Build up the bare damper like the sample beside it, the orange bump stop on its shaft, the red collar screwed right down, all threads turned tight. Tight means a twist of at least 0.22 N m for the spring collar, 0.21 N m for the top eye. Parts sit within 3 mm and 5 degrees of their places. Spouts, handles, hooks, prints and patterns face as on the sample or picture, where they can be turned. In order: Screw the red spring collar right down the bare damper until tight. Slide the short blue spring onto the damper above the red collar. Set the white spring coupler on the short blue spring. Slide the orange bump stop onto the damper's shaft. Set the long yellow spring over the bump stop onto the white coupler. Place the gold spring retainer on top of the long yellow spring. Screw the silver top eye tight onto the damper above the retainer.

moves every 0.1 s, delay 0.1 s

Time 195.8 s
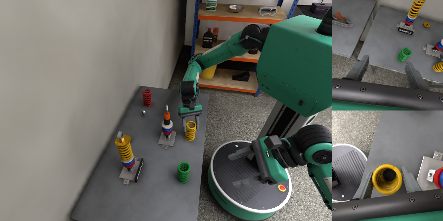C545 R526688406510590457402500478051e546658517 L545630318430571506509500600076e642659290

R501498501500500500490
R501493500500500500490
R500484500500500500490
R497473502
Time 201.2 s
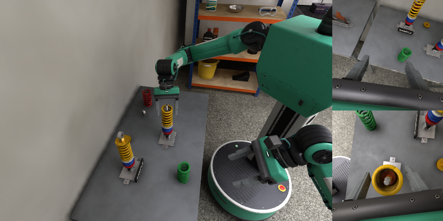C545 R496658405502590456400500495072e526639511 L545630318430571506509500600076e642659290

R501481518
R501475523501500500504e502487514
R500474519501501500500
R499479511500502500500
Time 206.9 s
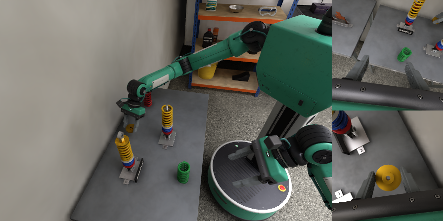C545 R450681405478589461412499548052e523646496 L545630318430571506509500600076e642659290

R532457507501487500500
R532457507500487500500
R533456507500487499500
R534458507500487499500
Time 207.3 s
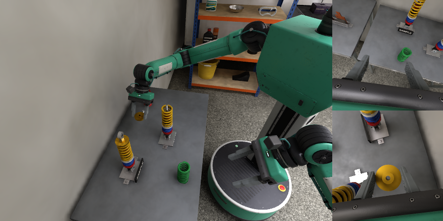C545 R463663408485590458405499531052e522639505 L545630318430571506509500600076e642659290

R536459507500487500500e499489510
R539464508500487499500
R543468509500486499500
R542477510500487500500
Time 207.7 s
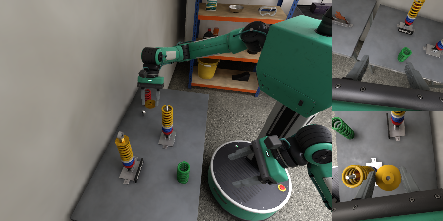C545 R478646412494590457401500512052e522633511 L545630318430571506509500600076e642659290

R539487509500490500500
R529494506500493499500
R518498504500495499500
R509499501
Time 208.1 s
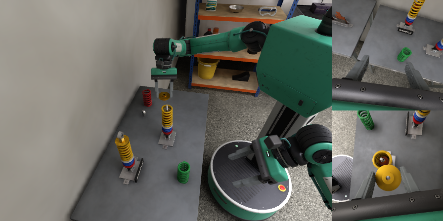C545 R494639416501590456400499496052e525629519 L545630318430571506509500600076e642659290

hold
hold
hold
R501499494
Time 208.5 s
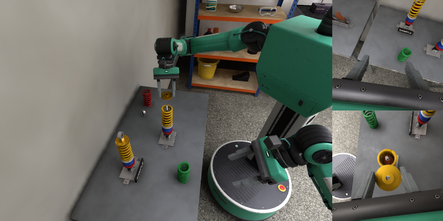C545 R495639416502590456400500495052e525629519 L545630318430571506509500600076e642659290

R501499486
R501499477
R501500473
R501504480
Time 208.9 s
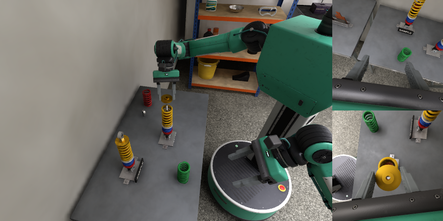C545 R495640409502590456400500495052e522631513 L545630318430571506509500600076e642659290

R501507490
R501507497
R501507500
hold
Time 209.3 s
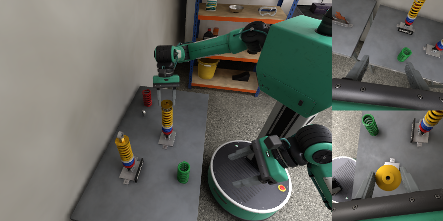C545 R495643405502590456400500495052e521634508 L545630318430571506509500600076e642659290

hold
R502499500
hold
hold
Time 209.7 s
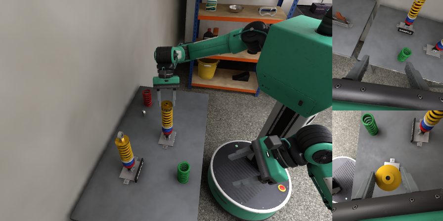C545 R495644405502590456400500495052e521634508 L545630318430571506509500600076e642659290

hold
R501502500
R501505500
R501507500
R501508500
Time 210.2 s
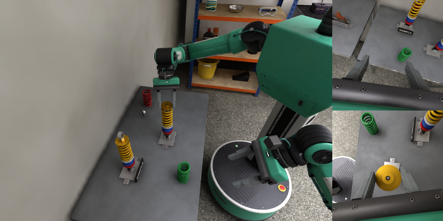C545 R495646405502590456400500495052e522635509 L545630318430571506509500600076e642659290

R501507500
R502506500
hold
R501503500
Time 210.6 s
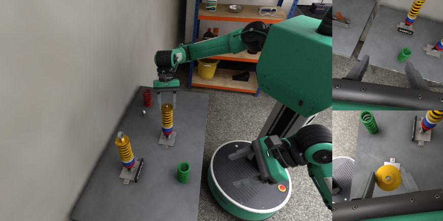C545 R496648405502590456400500495052e523635510 L545630318430571506509500600076e642659290

hold
hold
R501503500500500500520
hold
hold
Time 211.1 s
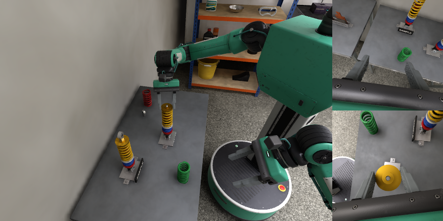C545 R495648405503590456400501495052e523635510 L545630318430571506509500600076e642659290

R501499500500500501500
hold
R501494504
R501489509
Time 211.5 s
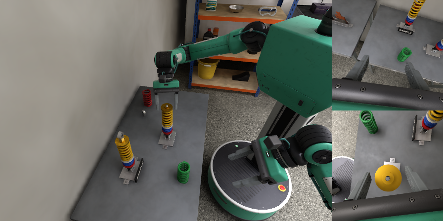C545 R495649405502590456400500495072e523636510 L545630318430571506509500600076e642659290

R500482518
R497478525501499500474
R491480529503497500500
R485487529504496500500
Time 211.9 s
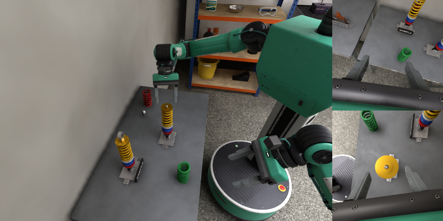C545 R494642412502590456400500495064e524631515 L545630318430571506509500600076e642659290

R481498528506494501500
R478508527507493501500
R477521526508491501500
R476532527510490502500
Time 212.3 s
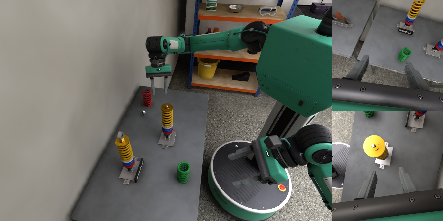C545 R486641424505593464401500486046e524626520 L545630318430571506509500600076e642659290

R477538526510490502500
R478540525509490503500e502508497
R479543524509490503500
R480543523510490504500
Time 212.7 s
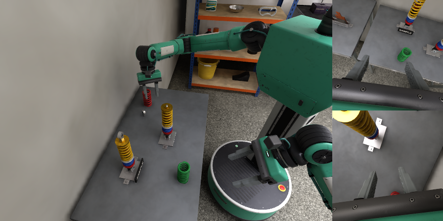C545 R475657436507597478404500471046e525627520 L545630318430571506509500600076e642659290

R480542522509490504500
R480541522509490504500
R482537520508491504500
R485531517506492504500
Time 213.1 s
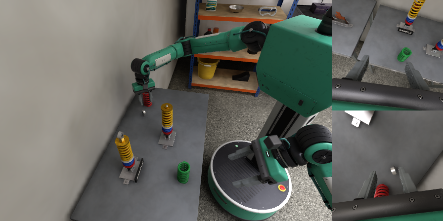C545 R466676446504600492410501457046e526630519 L545630318430571506509500600076e642659290

R490521512504495503500
R494512507503497502500
hold
R500500500
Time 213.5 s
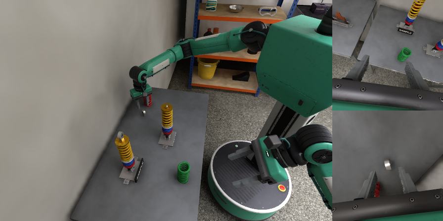C545 R460687452501600500414501449046e526631518 L545630318430571506509500600076e642659290

R501498499500500501500
hold
R502499500
R502503500
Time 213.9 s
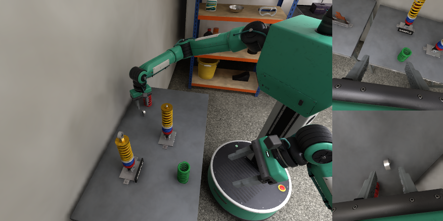C545 R460687452500600500414500448046e526631518 L545630318430571506509500600076e642659290

R502508500500498500500
R502516500500496500500
R503521500500496500500
R503523499500497500500
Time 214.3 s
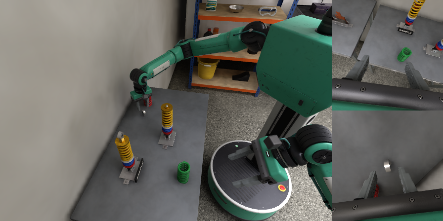C545 R460692452500600500416500446046e526632518 L545630318430571506509500600076e642659290

R502520500
R501515500
R501510499
R501505499
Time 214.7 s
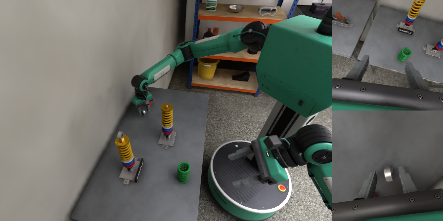C545 R461701452500600500417500444046e527635516 L545630318430571506509500600076e642659290

hold
hold
R502498500500499501460
R501498500500499501460
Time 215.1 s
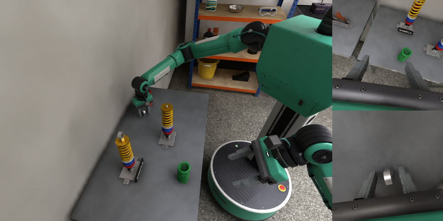C545 R461702452500600500417500444046e527636516 L545630318430571506509500600076e642659290

R501499500500500500460
R501499500
hold
R501498500
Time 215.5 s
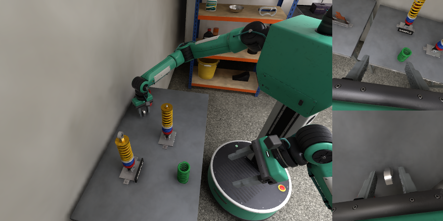C545 R461702452500600500418500443046e527636516 L545630318430571506509500600076e642659290

R501498500500500500473
hold
R501497500
R501492499
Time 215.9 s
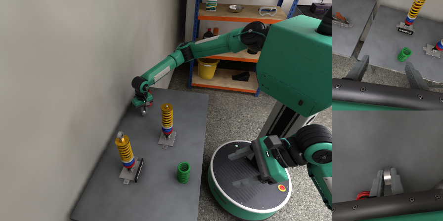C545 R461702452500600500418500443014e527636516 L545630318430571506509500600076e642659290

R502485499
R505475496
R509466490500499500500
R514460483500498500500
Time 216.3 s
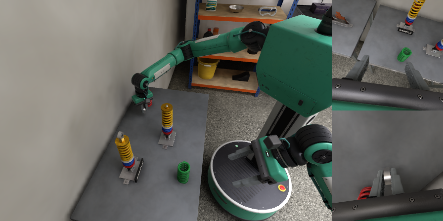C545 R462695450500600500418500443014e527634517 L545630318430571506509500600076e642659290

R519458476500498500500e494497494
R521457472500498500500
R522459472500498500500
R522458472500497500500
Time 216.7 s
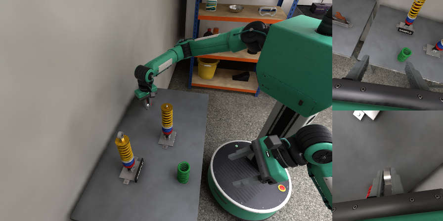C545 R470677440500600500420500440014e524631516 L545630318430571506509500600076e642659290

R522458473500497500500
R522458472500497500500e484486483
R522459472e481474485
R522458472500498500500e480467486
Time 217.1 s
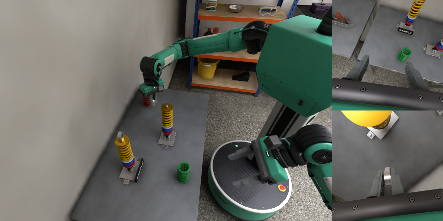C545 R479659428499600500422499437014e519628510 L545630318430571506509500600076e642659290

R522459473500497499500e481466484
R520462475500497499500e483466484
R519466477500498500500e485465484
R514476484500499500500e490473489
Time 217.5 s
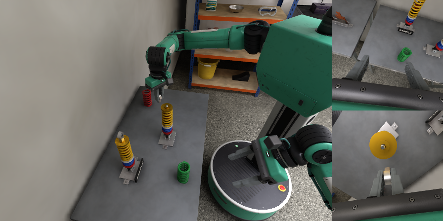C545 R488642416500600500425500434014e511612504 L545630318430571506509500600076e642659290

R508484490e494481493
R504492496e497490496
R502497500500499500500
hold
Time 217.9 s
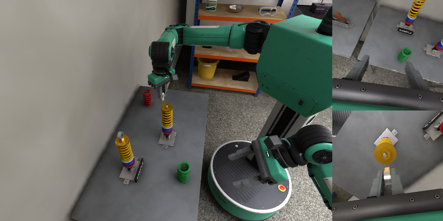C545 R491636412500600500425500434014e509603501 L545630318430571506509500600076e642659290

R501499500
R502499499
R504499496
R507499493
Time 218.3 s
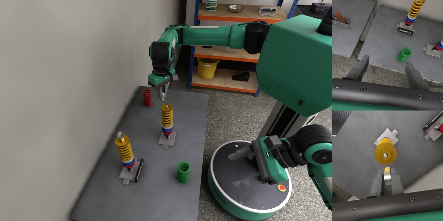C545 R491637412500600500426500433014e509603501 L545630318430571506509500600076e642659290

R511500488
R514501486
R510505490
R505509495
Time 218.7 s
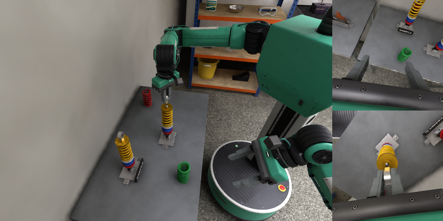C545 R495637407500600500426500433014e507604497 L545630318430571506509500600076e642659290

R502509499499500500500
R501506500499502500500
R500503500499509500500
R500503500500518500500
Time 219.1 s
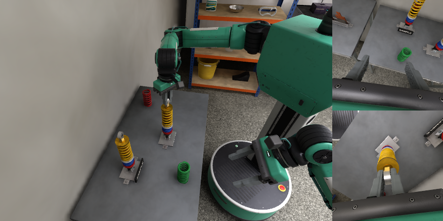C545 R496640407500600500424500435014e507606496 L545630318430571506509500600076e642659290

R499503500500532500500
R499503500500544500500
R499503500500548500500
R499502500499546500500
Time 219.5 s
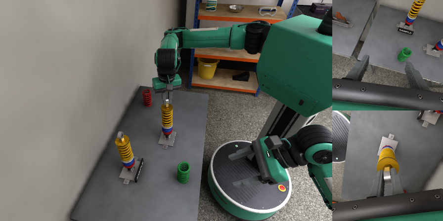C545 R496640406500600500402500482014e507607496 L545630318430571506509500600076e642659290

R499502500499537500500
R499502500500526500500
R500499500500514501500
R500496500
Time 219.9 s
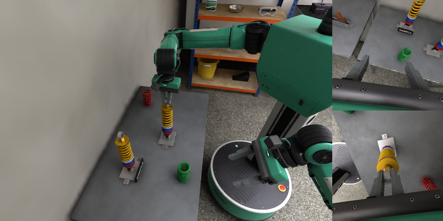C545 R495640406500600500405500530014e507608495 L545630318430571506509500600076e642659290

R500495500
hold
hold
R500497500500500500530
R498499499
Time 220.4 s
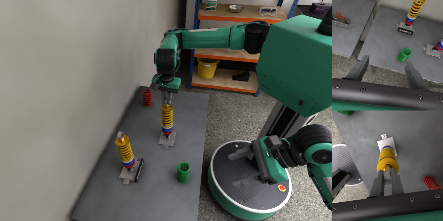C545 R495640406500600500405500531014e507608496 L545630318430571506509500600076e642659290

R490499494500497501500
R483499490500493501500
R480499493500492500500
R481499499500492500500
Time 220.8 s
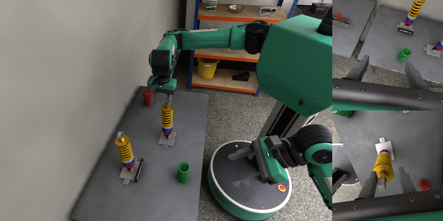C545 R490640403500600500403500525045e506607493 L545630318430571506509500600076e642659290

R486499509500492501500
R492500517500491501500
R500500522500492500500
R508500522500492500500
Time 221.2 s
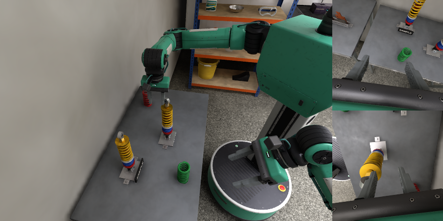C545 R484640408500600500401500513044e507607494 L545630318430571506509500600076e642659290

R514499515500492500500
R518499505500492500500
R519499493500492500500
R517499484500492500500e494498485
